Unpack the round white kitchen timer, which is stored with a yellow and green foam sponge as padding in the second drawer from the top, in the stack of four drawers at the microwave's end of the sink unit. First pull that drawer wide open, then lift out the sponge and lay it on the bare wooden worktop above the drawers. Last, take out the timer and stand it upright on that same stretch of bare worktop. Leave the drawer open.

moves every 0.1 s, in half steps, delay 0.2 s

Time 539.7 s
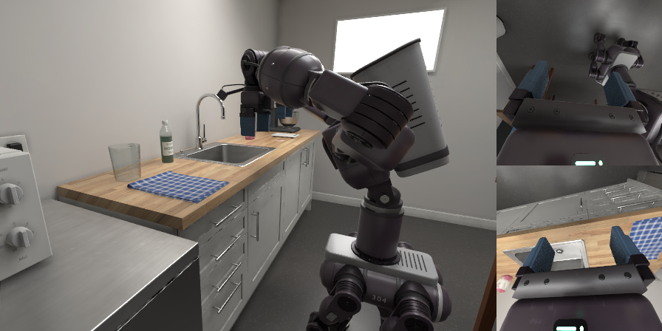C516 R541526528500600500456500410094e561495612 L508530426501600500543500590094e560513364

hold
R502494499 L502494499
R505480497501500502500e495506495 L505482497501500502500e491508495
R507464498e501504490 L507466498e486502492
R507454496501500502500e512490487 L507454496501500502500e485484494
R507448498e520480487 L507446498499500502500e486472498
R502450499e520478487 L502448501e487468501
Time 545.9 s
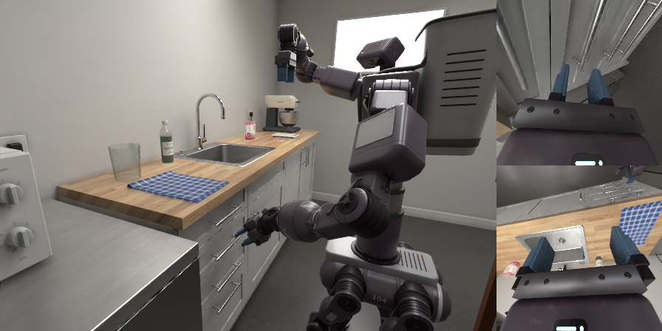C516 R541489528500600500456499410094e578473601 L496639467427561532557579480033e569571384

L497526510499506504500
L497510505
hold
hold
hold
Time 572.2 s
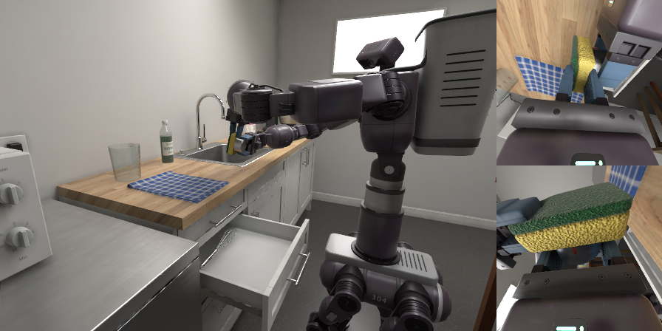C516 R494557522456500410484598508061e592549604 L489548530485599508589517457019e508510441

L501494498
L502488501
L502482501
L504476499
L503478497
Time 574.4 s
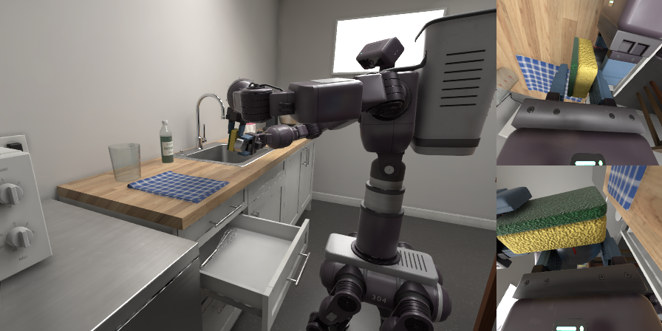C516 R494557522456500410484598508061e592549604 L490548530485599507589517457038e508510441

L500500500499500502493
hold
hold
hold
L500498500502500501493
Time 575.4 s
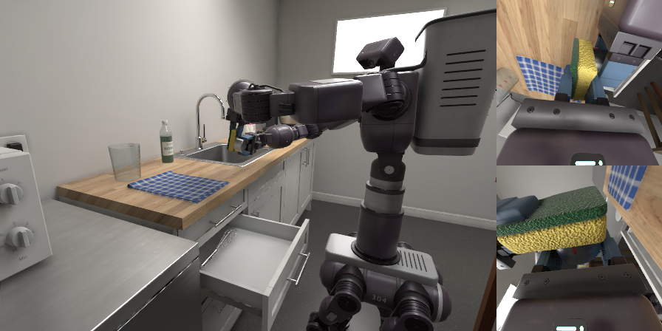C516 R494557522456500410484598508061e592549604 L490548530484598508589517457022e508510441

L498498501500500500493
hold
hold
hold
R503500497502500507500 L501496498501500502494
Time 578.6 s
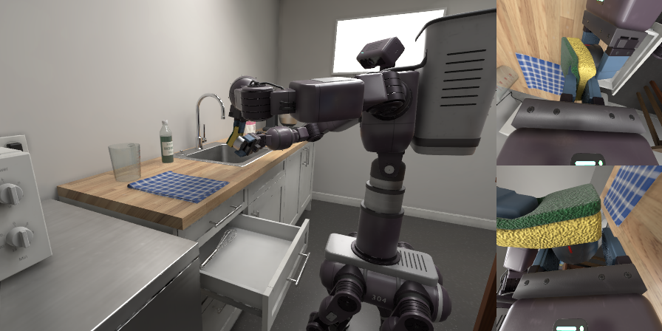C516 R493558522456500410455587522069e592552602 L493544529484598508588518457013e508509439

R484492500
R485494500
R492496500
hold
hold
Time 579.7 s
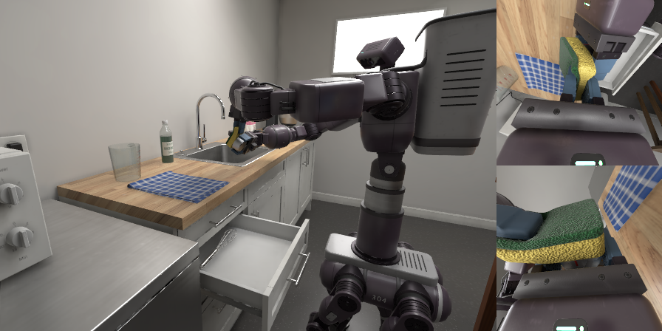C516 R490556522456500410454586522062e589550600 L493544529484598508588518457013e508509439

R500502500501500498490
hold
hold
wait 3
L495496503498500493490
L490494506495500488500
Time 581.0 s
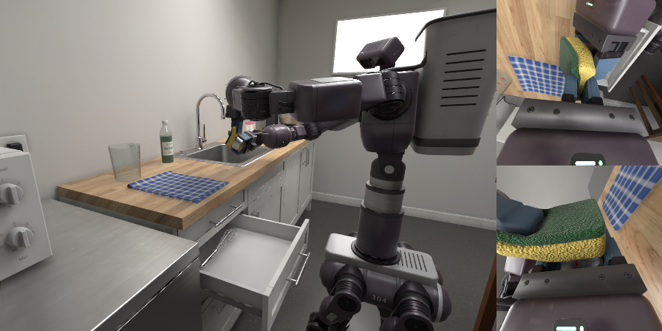C516 R489556523456500410456587522061e589550600 L490544530495600502590505456011e508508444

hold
hold
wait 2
R503504497504500509500 L498492499
R503504497506500516500 L500490500501500504500
R505504495511498522500 L502488499502500507500
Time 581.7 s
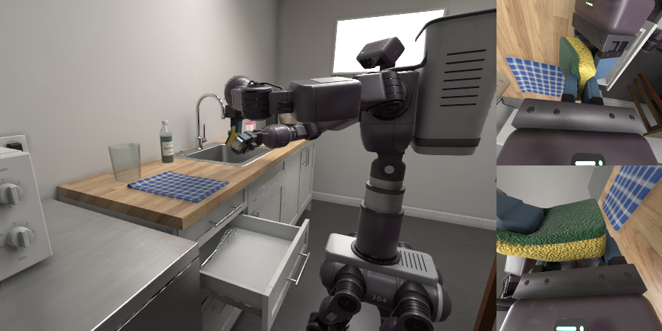C516 R489556523456500410455587522061e589550600 L490544530496600502590504456011e508508444

R505504497515498529500 L505486497504500507500
R503504497516500533500 L507484496504500507500
R503506497518500534500 L505484495504498507500
R503506497518500534500 L505482497504500507500
R505508497516498533500 L505482497504500507500
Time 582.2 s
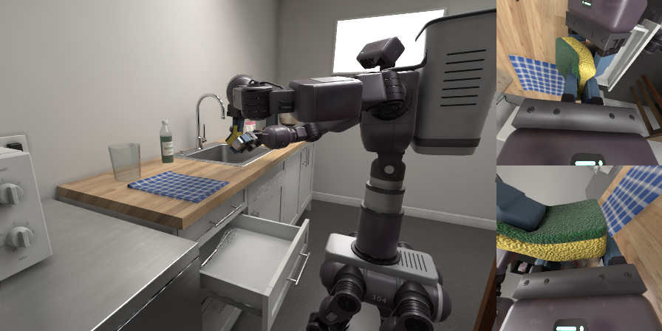C516 R489555523456499410437571531061e590552599 L492543529492600504589509456011e508508442

R505510497516498531500 L505482497504500507500
R505512497518500532500 L505478497504500507500
R505512497518500534500 L505474497504498507500
R505512497519498536500 L505470497504498507500
R503514497519498536500 L502464499
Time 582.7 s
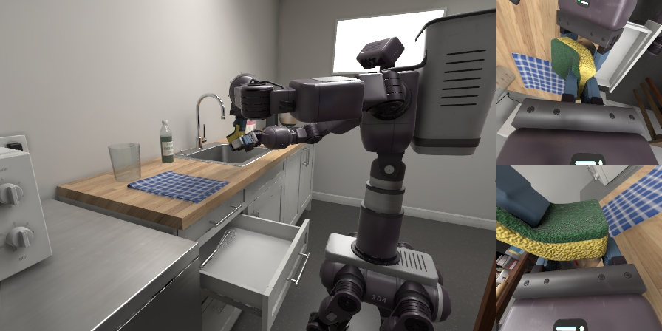C516 R489555523456500410420546539061e590554597 L495541528487599506589514456011e508508439

R505518497518500534500 L502460501
R506520500516500527500 L502458501
R506524500513500520500 L499458502
R507526498511500513500
R507528498508500508500 L495464503
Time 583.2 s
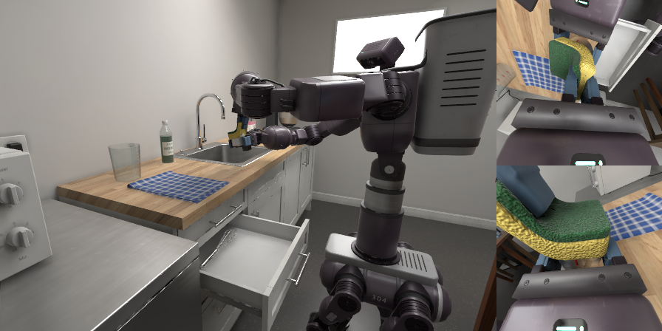C516 R488553523456499410412518543061e591556595 L497539527486599506589515457011e508506438

hold
R507528498
L495466503503500505500
L495466503496498507500
L495466505489496511500
L494466507481494516500
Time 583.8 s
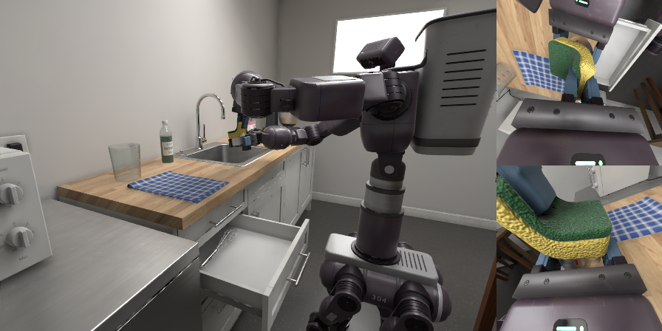C516 R488553523456499410411517543062e591556595 L497539527485599504589515456011e508506438

L494468507474494518500e499446543
L492468506472494519500e502430548
L493468504474494518500e505432545
L493470504489496511500e504448524
L491472504506500502500e501468496
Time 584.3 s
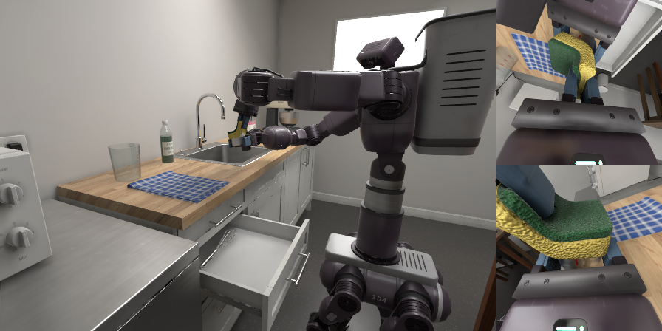C516 R488553523456498410411517543062e591556595 L496539527474595481589516457011e508496448

L491472504520504495500
L491470504531506492500
L493470504534506490500
L491470504534506489500
L491472504536506489500
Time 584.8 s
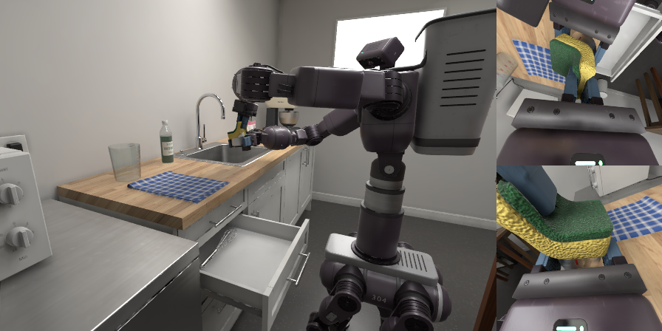C516 R488553523456499410412517543062e591556595 L496539527482598498589515456011e508497441

L491470504538506490500
L493468504539504488500
L492468506537504487500
L490468506531504492500
L490468506524502496500
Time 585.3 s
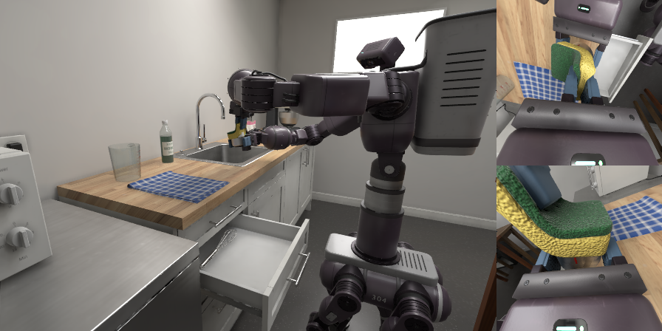C516 R488554523456499410412517544062e591556595 L495539527497596526589515456011e509504429

L492466506505498505500
L492466506486496513500
L492466508477494517500
L490468508477492517500
L490468506481492516500e497458534
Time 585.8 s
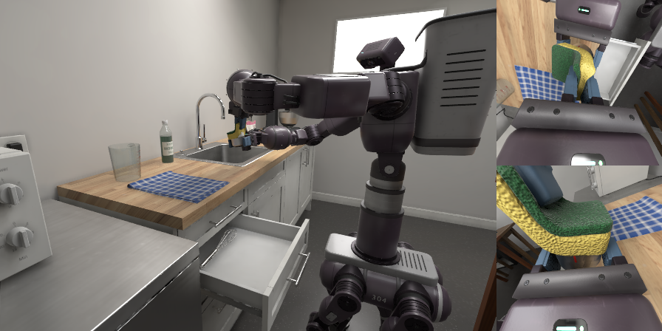C516 R488553523456499410412517544062e591556595 L495539528494598520588515456011e508502432

L490466506486494515500
hold
L493468504500498506500
hold
hold
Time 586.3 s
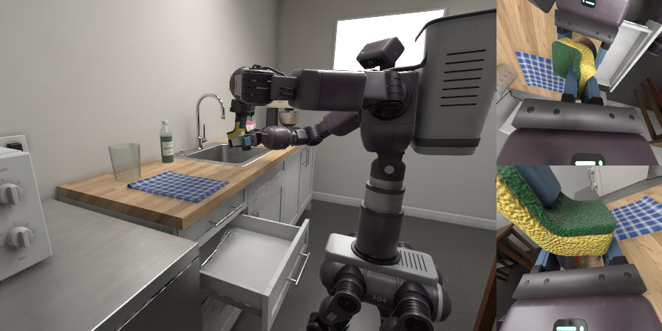C516 R488554523456499410412517544063e591556595 L495539528486599506589515456011e508498438

R510524494504498501500 L493470504510500503500
R510524494500498492500 L493472504517502498500
R510524494496498482500 L493474502524504496500
R510522494492498477500 L495474503529504493500
R508522494488500474500 L497474503529504491500
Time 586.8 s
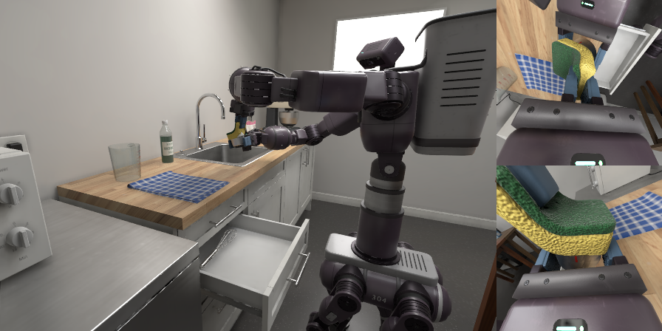C516 R488554523456499410413524543063e591556595 L495539528489599512589515456011e508499436

R508520494489500472500 L498476501527504491500
R507518496489498470500 L499476502523504492500
R505516497489498470500 L501476502520502495500
R502516499490500475500 L501476502516502496500
R502518499493500481500 L502480501511502497500
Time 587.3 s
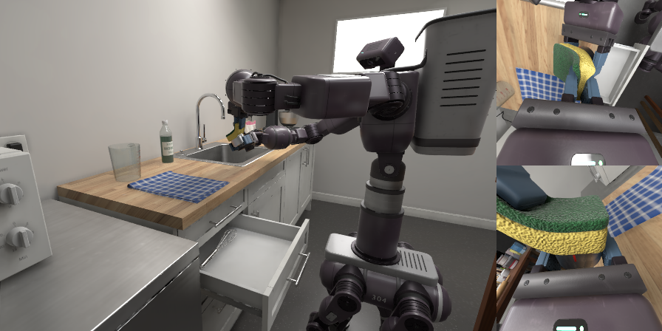C516 R489554522456499410423551537061e591555597 L494538528498595531589516457011e509504428

R502518501497500489500 L502480501509502498500
hold
hold
L502482501
L502482501502500499500
R500518500502500499500 L502486501498500499500
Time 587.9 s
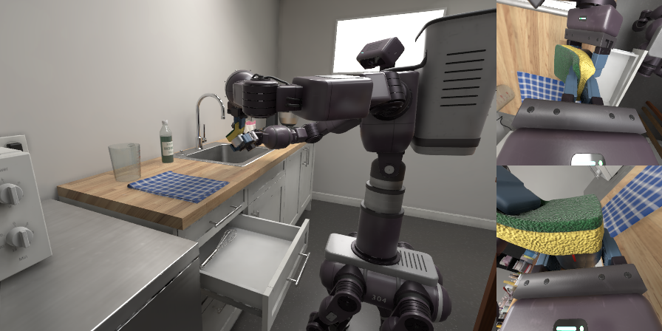C516 R489554522456499410428561534061e591554598 L495538528499593537589517457011e509505425

R500518500504500501500 L502490501493498504500
R500518500505500503500 L504496501485496508500
R500516500505500505500 L504502499478496511500
R500514500504500507500 L504506499474496512500
R501512498506500508500 L504508499474494514500
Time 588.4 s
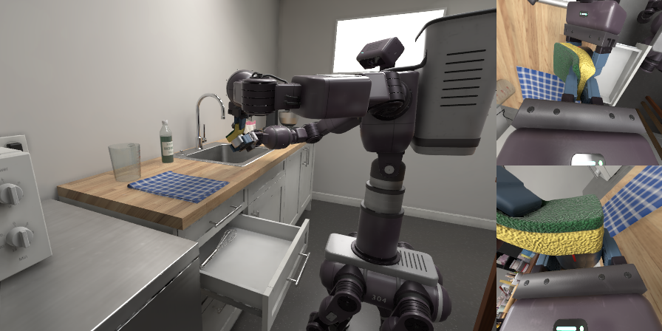C516 R489555522456499410427558535061e591554598 L495539528494596527589517457011e509504428

R500508500505500505500 L502506499478494511500
R500504500503500505500 L502504499484496506500
hold
L500500500498500501500
L500498500
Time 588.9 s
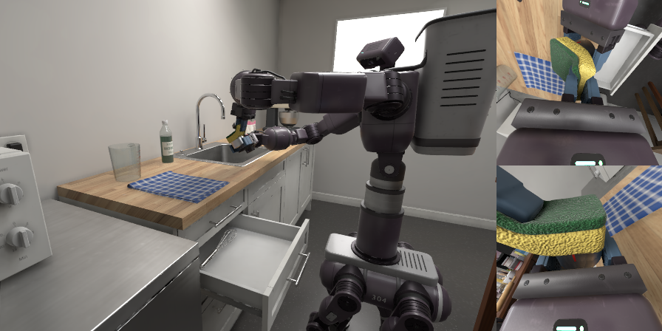C516 R489556522456500410424553537061e591555597 L495542528485598508589517457010e508500436

hold
R500502500502500501510
R500502500502500501505
hold
hold
hold
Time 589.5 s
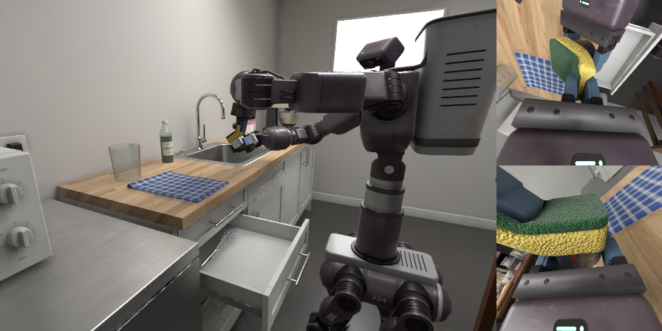C516 R489557522456500410424553537071e591555597 L495542528484598508589518457010e508500437

hold
R500498500
R498496499
R496492501
R493486504
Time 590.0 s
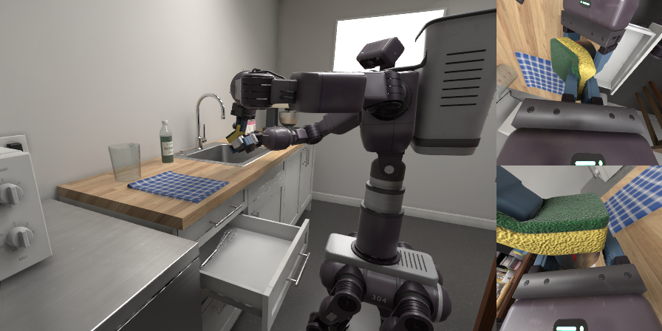C516 R489557522456500410424553537066e591555597 L495542528484598508589518457010e508500437

R490482506
R490484506
R493490504
hold
hold
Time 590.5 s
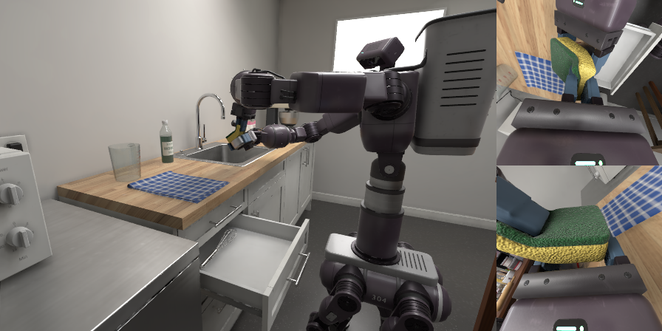C516 R488553523456500410424553537066e589553597 L495542528484598508589518457010e508500437

R500500500500500500460
R500500500500500500460
R500500500500500500460
R500500500500500500460
R498500501500500500490
R498500501500500500490
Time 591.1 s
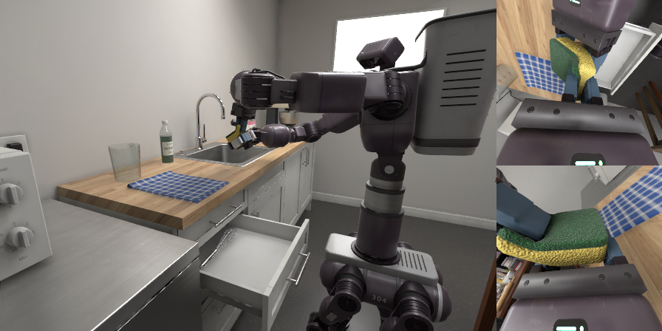C516 R487553523456500410424553537062e589552597 L495542528484598508589518457010e508500437

R499500502500500500490
R500500500
hold
hold
hold
hold
